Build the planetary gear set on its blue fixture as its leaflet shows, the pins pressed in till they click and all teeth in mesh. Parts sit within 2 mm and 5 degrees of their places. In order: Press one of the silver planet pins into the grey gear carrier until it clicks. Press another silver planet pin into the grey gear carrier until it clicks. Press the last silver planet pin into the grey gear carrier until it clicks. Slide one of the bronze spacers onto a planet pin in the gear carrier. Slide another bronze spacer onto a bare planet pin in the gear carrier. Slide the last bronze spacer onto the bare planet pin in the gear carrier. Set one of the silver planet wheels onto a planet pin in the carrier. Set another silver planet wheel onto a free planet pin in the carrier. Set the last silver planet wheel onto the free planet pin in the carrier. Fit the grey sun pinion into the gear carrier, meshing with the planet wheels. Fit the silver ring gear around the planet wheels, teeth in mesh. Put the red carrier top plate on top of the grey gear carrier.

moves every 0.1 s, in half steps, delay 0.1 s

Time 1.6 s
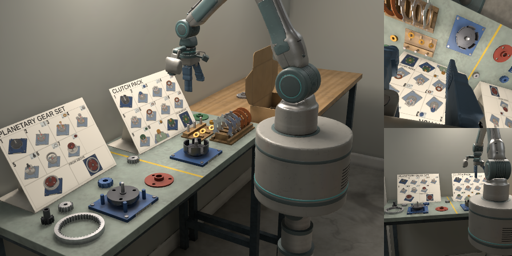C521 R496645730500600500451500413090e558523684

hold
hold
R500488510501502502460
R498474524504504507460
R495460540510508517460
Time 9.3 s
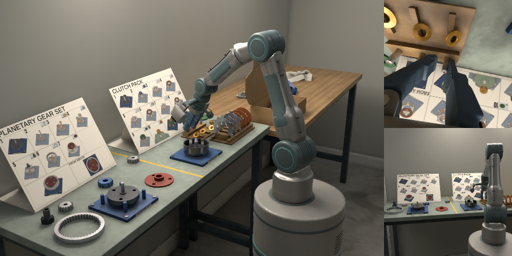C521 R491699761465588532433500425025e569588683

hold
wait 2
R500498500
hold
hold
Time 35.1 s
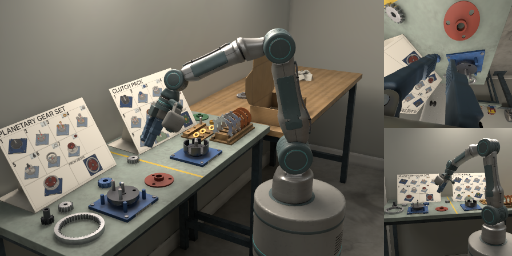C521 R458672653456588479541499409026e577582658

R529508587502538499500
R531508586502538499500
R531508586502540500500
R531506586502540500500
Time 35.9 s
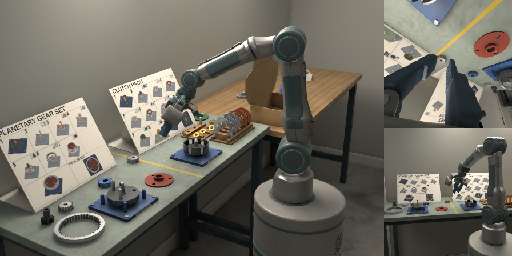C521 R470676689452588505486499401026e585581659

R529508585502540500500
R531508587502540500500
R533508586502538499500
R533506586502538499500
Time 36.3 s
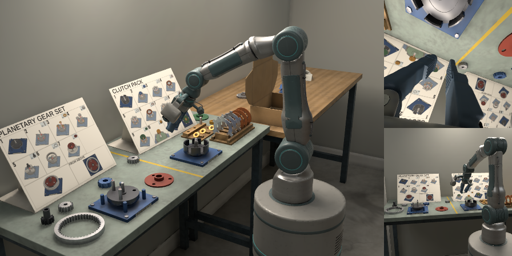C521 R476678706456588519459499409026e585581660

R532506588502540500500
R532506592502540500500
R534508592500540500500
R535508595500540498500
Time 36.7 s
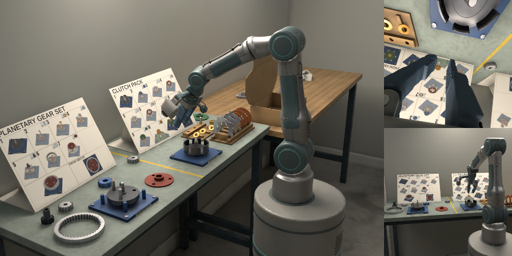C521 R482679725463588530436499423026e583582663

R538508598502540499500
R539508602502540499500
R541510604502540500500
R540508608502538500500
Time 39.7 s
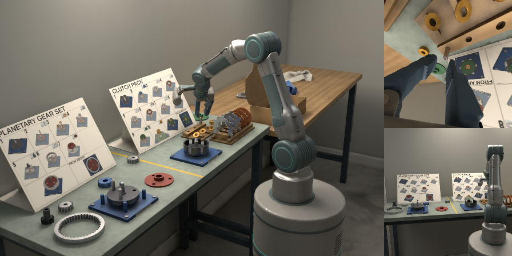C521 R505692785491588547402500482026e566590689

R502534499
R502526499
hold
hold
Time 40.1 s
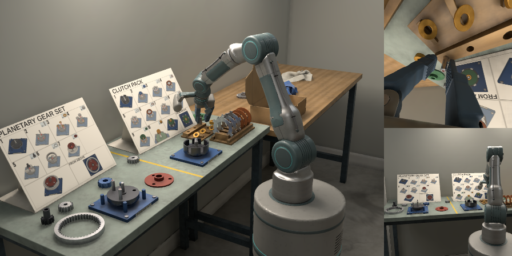C521 R505699785491588547402500482026e564592692

R501496496
hold
R500498498500500500475
hold
hold
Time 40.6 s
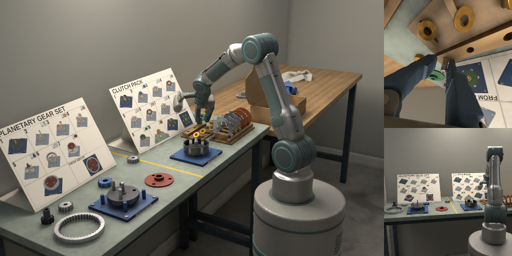C521 R505699785491588547402500482026e564592692

hold
hold
hold
R500494498
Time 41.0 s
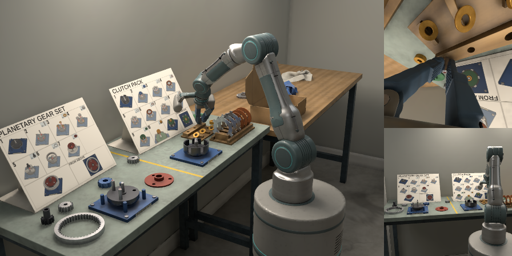C521 R505699785491588547402500482010e564592692

R501478496
R499458496
R496442489500498500500
R490438475500496500500
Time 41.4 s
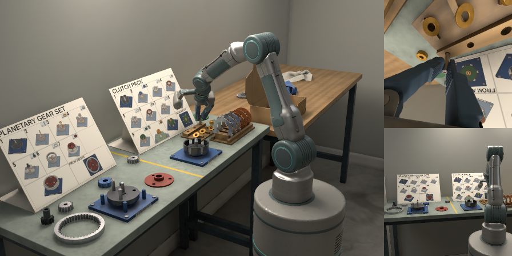C521 R505694785491588547402500482010e565591691

R473444448500490500500
R459456422500486500500
R451474404500482500500
R446486399500478500500
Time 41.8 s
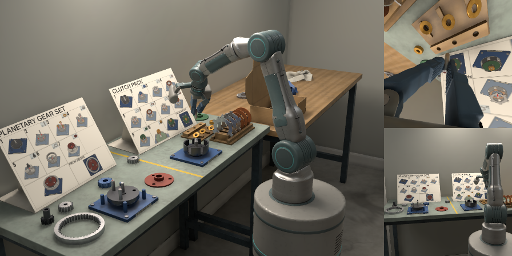C521 R499684773488588547403500475010e569587683

R445494396500476500500
R445498396500476500500
R445502394498474501500
R445502396498472501500
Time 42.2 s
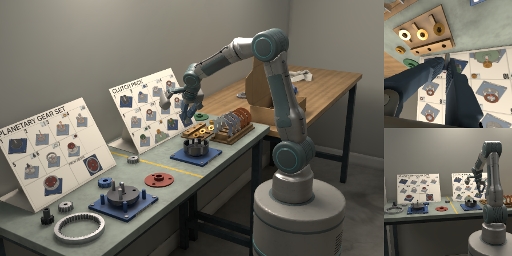C521 R488683752481587545409501459010e571585674

R445502396498470500500
R447502395498468500500
R447502393498468501500
R452500392498468501500
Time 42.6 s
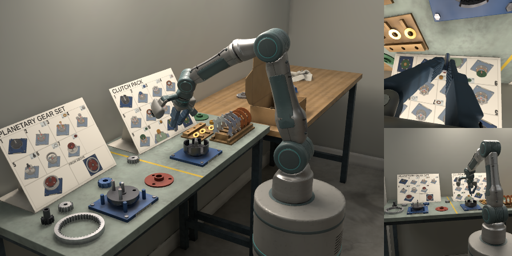C521 R476684731472588540419501441010e571584668

R454502390500466500500
R457502389500466500500
R459502387498466501500
R461500388498466501500
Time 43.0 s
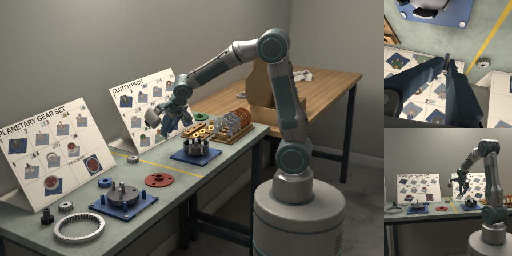C521 R467684708464587533435501424010e572583664

R463500388498466501500
R465500387498466500500
R470502384498466500500
R472502384498468500500
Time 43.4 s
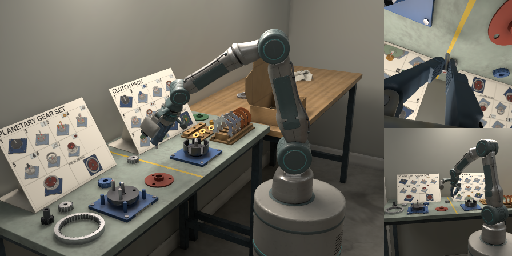C521 R460685685458588523454501411010e572583660

R474500385498468501500
R476500383498468501500
R481500382498470500500
R481502382498472500500
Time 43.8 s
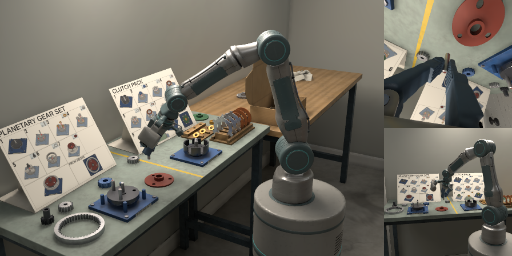C521 R455685664454588514473501404010e570584656

R480502384498472500500
R482500385498474501500
R484500385498476501500
R482502385498478501500
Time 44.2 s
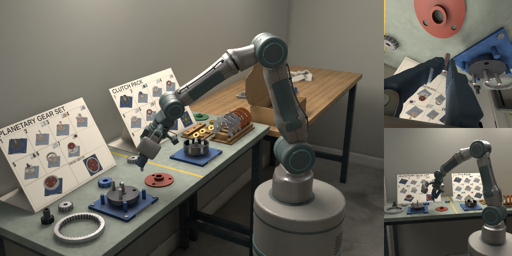C521 R451686637452588504493501400010e566585652

R483504391498480500500
R484504402498484500500
R490504428498490500500
R495506453500494502500
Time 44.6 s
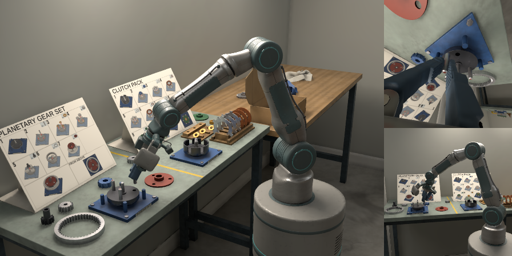C521 R447687616452588498506501400010e560587646

R499504479
hold
R502496500498500500500
hold
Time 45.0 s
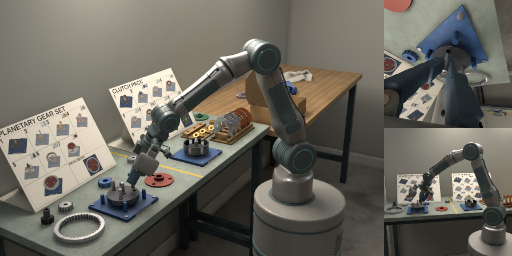C521 R447688612452588497507501400010e558588644

hold
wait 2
R503496503
R505496505
hold
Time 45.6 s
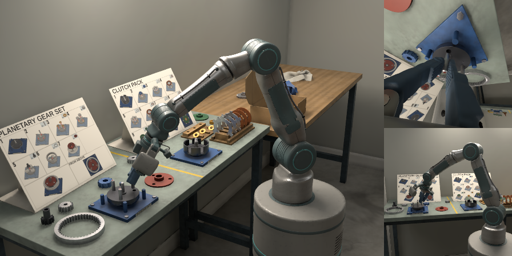C521 R447688612452588497507500400010e558588644

hold
hold
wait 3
R504502499
R505506497
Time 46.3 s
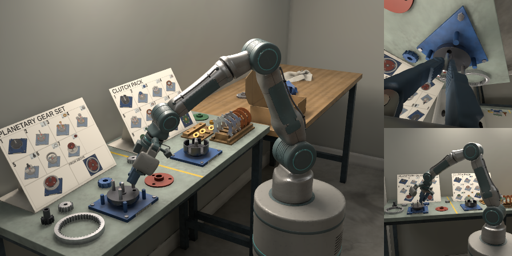C521 R447688612452588497507500400010e559588644

R505510497
R502508499
R502506500
R502506500
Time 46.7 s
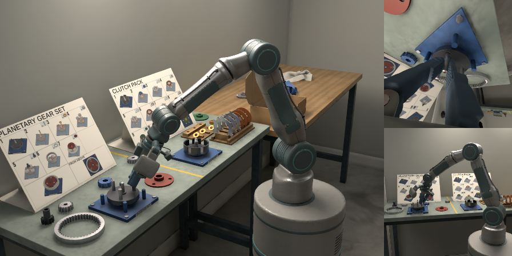C521 R447690612452588497507500400010e558588644

R502510500
R502516500
R502516500
R502518500
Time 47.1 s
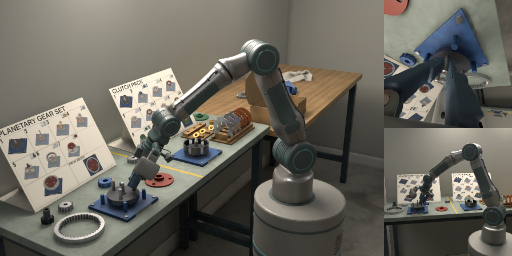C521 R447692612452588497507500400010e557589643

R502520500
R502522500
R502524500
R502528500
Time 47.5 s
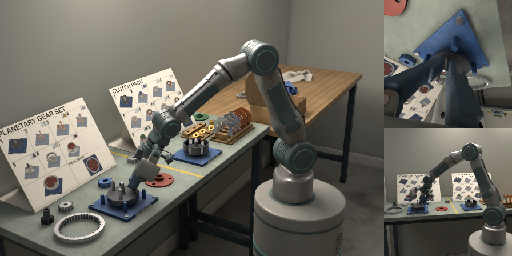C521 R447693612451587497507500400010e556589643

hold
hold
R504520501
R504514501
R504506501
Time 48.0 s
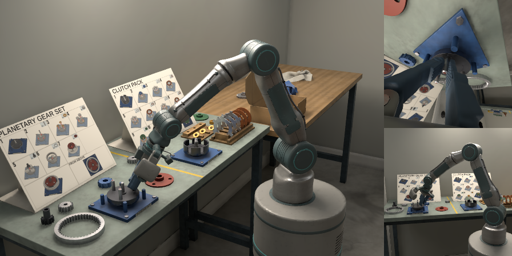C521 R447693612451587497507500400010e556589643

R504498501
hold
hold
R504498499500500500524
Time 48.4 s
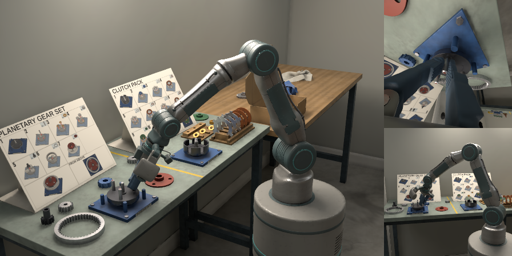C521 R447693612452588497507500400010e557589643

hold
hold
hold
hold
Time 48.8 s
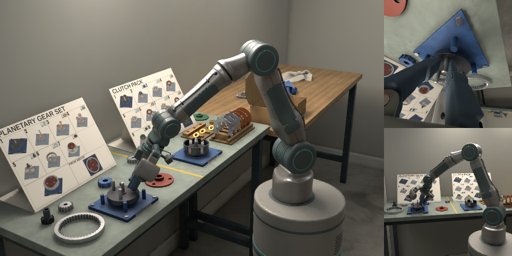C521 R447693612452588497507500400018e557589643

hold
R502492500
R502478500
R504456501
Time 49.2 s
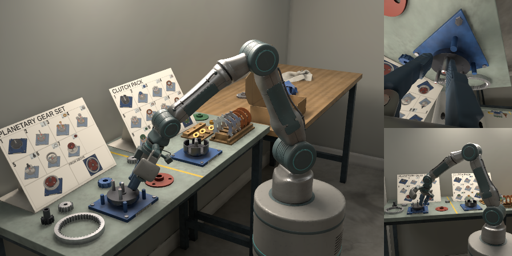C521 R447693612452588497507500400034e557589643

R507428506498496500500
R511408515499494498500
R522406538499492496500
R531420559499490494500
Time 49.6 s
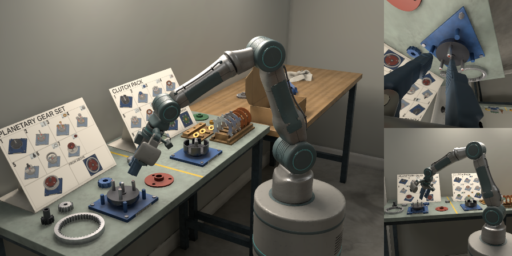C521 R448678614453588495510499401034e562586646

R542444582499486494500
R549468596499484494500
R552488603500484492500
R552500603500484490500
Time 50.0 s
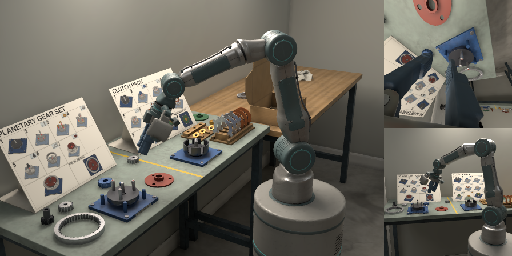C521 R457668631458590489520498402034e574583653

R552506603500482490500
R554510603500482490500
R555510606503482488500
R555510606503480488500
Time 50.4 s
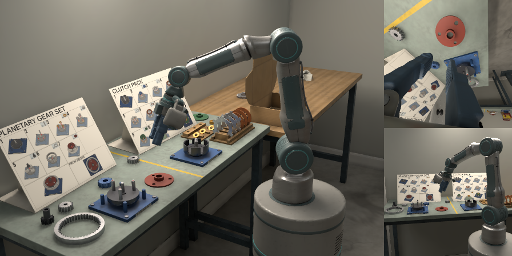C521 R467670652465592484532495405034e580582657

R553508605503478488500
R553510605503480486500
R553510605505480487500
R555510606505478487500
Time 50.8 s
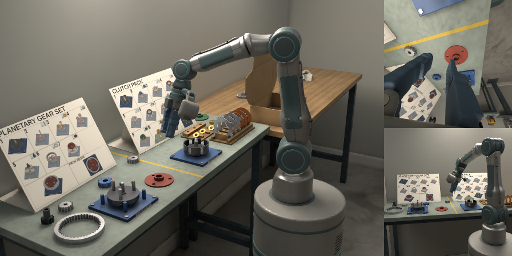C521 R476671671474595480544493410034e581582660

R555510606505478487500
R555510608505478487500
R553510607507480487500
R553510607507480487500
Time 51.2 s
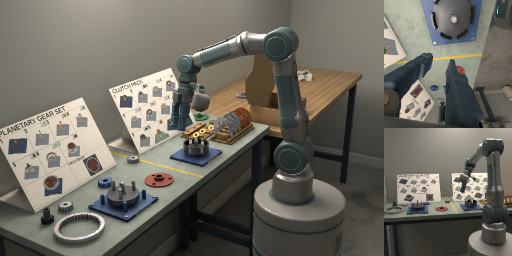C521 R488673696486597479559491419034e578582665

R553510607507480487500
R555510608507478487500
R555510608507480489500
R553510607509480490500
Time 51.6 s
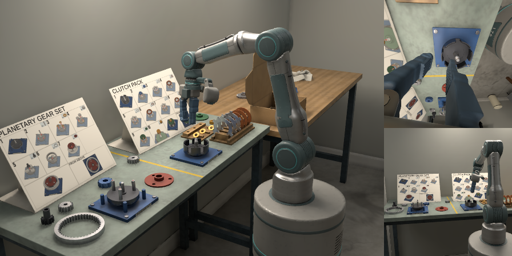C521 R499676717496598481569489429034e574584672

R552508609509482490500
R552508609509482490500
R553510607507484489500
R551512607508484492500
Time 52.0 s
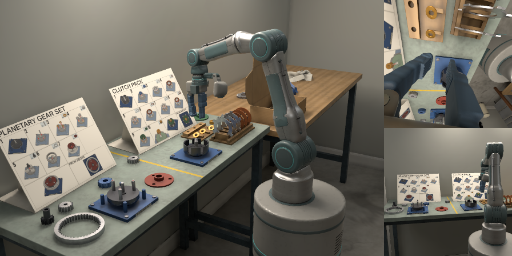C521 R508677737503599484576487437034e570587681

R551516607508486492500
R550522602508488494500
R541532588506490493500
R531540567505492495500
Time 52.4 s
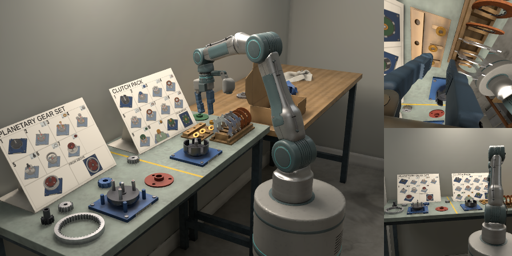C521 R519681761509599488582486445034e568591692

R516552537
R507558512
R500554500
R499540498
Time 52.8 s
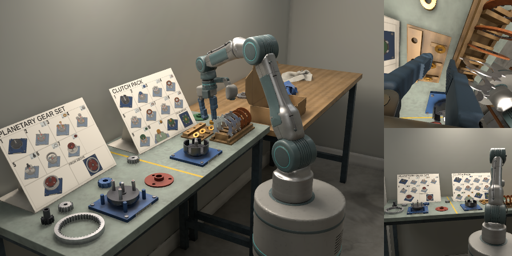C521 R522692768511599489584485447034e566595699

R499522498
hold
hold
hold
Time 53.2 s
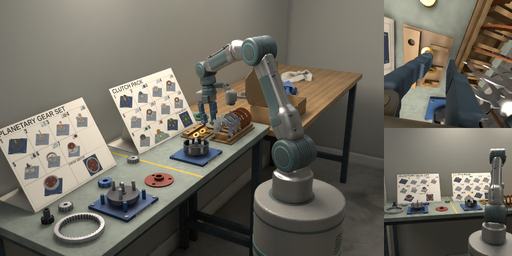C521 R522697768511599490584485447034e564596701

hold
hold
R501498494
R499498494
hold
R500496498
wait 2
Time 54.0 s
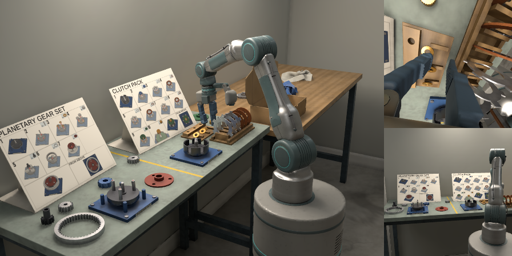C521 R522697767511599490584485447034e564595701

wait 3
R500480498500500500478
R501462496500502500500
R499452496502512500500
R498456493501526502500
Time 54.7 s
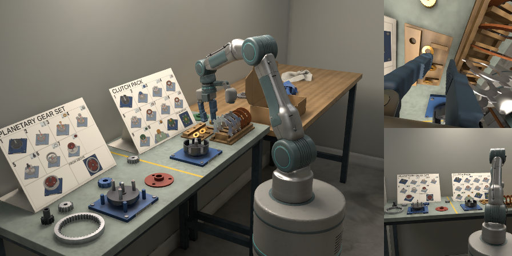C521 R522693767511599490583485447033e565595700

R492468492501542504500
R486480489501554506500
R485490486501560506500
R485494486501560506500
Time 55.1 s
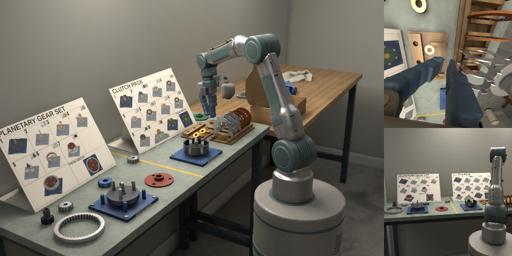C521 R520687766506599488566488426012e567593697

R485500486502560507500
R486502490502562507500
R488502489502562507500
R488504491504560507500
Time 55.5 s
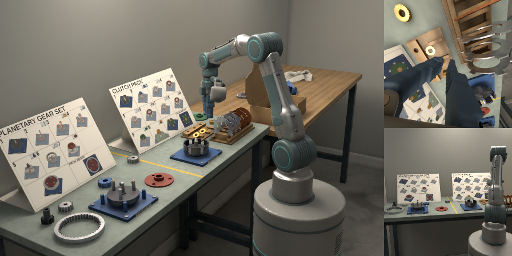C521 R517687764497599489529491405012e569591695

R488504491505560505500
R488504491505560505500
R488504491505562505500
R490506489505562503500
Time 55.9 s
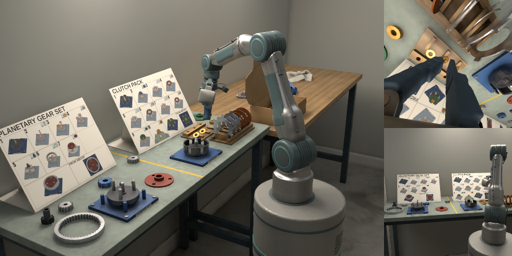C521 R514688763489599496486494401012e571589691

R490504491506560501500
R488506491508560502500
R488506491508562502500
R488508489506560501500
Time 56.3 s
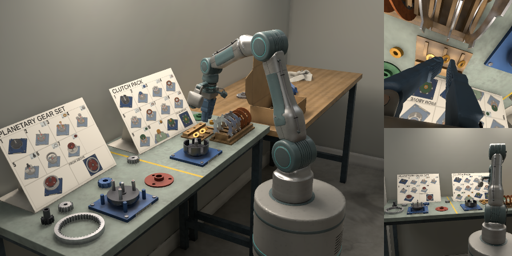C521 R512690761488599505445498416012e572588687

R488512489504550501500
R490514489504536501500
R496508493504520501500
R499500496
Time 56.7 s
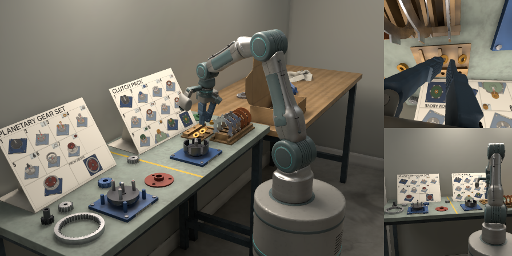C521 R509693759491599512419500441012e571587685

R500498498500500500500
R500498498
hold
hold
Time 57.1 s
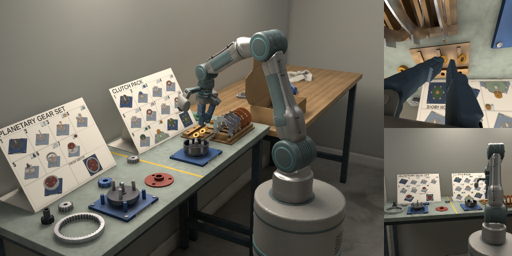C521 R509693759491599513417500444012e570587685

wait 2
R495494486503496503500
R485492476507492504500
R480490464512486509500
R476490463516482512500
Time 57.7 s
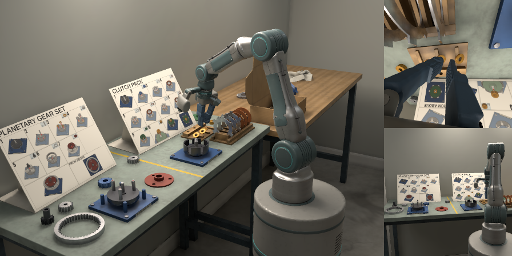C521 R508693757489598515419500441012e571587682

R476490463519480517500
R476492463519478517500
R476494463516478518500
R474496461515478516500
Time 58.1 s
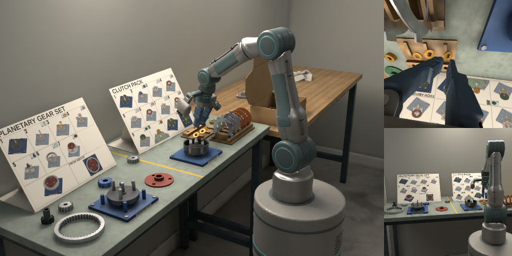C521 R502691750477594525428500431012e577584674

R477498468511486513500
R485502476506492508500
R493502486
hold
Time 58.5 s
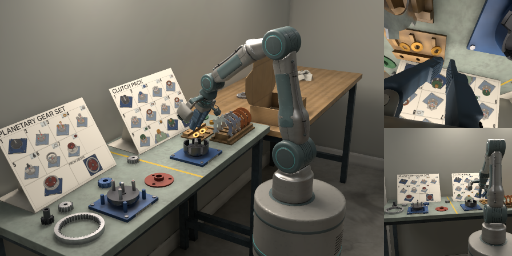C521 R498692744466589529436501423012e580583670

hold
hold
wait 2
R502498500
hold
